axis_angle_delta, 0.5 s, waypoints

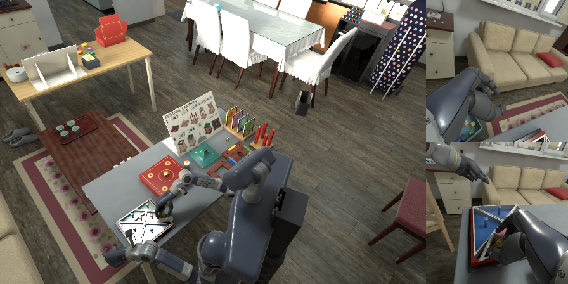R 432 46 65, -21 50 -84, 77 61 17, 19, tips 16 26 124, 14 76 127, 6 44 74, -10 40 66, -22 39 59. L 550 303 110, 72 -33 -61, -41 -91 1, 13, tips 15 -27 124, 15 -67 126, 7 -44 74, -10 -40 66, -21 -39 59. Base. Camera -6 542 1315, 25 -64 -73, -91 -42 5

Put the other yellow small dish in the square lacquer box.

right position: -0.3 -0.6 1.8; rotation: -0.70 0.43 0.58 0.6; gripper: 2.7; thumb: -0.1 -1.1 0.0; index: 0.1 0.6 -0.1; middle: 0.0 0.0 -0.2; ring: 0.0 0.0 -0.2; little: 0.1 0.0 -0.1
left position: -0.1 -0.1 0.0; rotation: 0.99 -0.13 0.04 0.1; gripper: 1.2; thumb: 0.0 0.0 0.0; index: 0.0 0.1 0.0; middle: 0.0 0.0 -0.1; ring: 0.0 0.0 -0.1; little: 0.0 0.0 -0.1
base: 0.0 0.0 0.0
